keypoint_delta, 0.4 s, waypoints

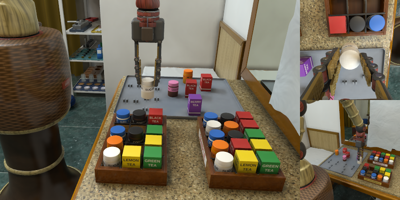R -2 298 766, 1 100 1, -100 0 4, 39. Base. Camera 459, 1 44 90, 100 -2 0

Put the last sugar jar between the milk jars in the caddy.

R423511392494500497503499497 B500500500
